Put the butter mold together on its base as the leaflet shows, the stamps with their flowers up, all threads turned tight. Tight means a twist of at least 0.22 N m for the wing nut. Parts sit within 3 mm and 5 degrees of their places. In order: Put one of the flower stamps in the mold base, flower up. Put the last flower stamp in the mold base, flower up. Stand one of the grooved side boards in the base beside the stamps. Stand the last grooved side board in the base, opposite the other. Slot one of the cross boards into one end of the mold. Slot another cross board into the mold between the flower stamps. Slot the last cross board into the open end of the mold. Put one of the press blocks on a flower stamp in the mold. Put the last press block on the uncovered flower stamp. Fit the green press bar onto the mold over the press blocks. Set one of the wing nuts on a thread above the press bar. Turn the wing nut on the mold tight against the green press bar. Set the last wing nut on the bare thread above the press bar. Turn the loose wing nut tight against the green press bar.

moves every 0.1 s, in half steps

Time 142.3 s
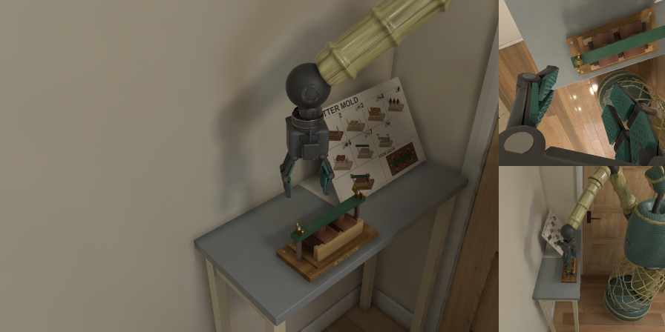C532 R525634445500600500600500505070e626510445

hold
hold
hold
hold
hold
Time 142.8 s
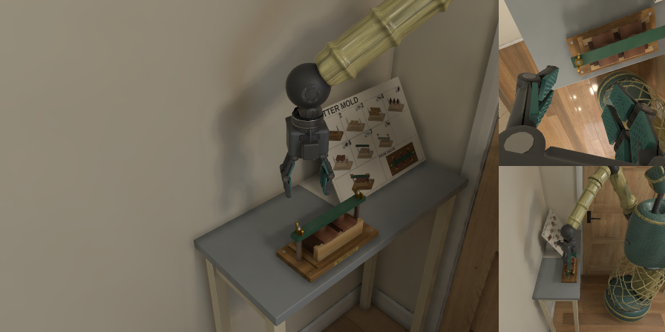C532 R525634445500600500600500505070e626510445

done
